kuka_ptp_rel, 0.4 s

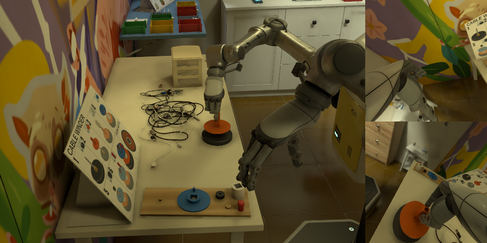R joints 73 86 -61 127 116 -53 -23, 521 -235 99, 0 3 -100, 25 97 3, 6, tips 16 34 134, 17 64 135, 7 49 68, -11 47 60. L joints 110 103 -67 99 -90 99 -137, 476 452 367, 1 0 -100, -91 -42 0, 104, tips 9 10 133, 25 -112 135, 6 -113 135, -11 -113 131. Torso joints 479. Base. Camera 636 1067 838, 1 -86 -50, -100 1 -3

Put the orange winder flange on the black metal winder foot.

R: PTP_REL {A1 -1.06, A2 -0.16, A3 -0.41, A4 0.33, A5 -1.08, A6 0.91, A7 -0.15}
R: GRIP(0.0)
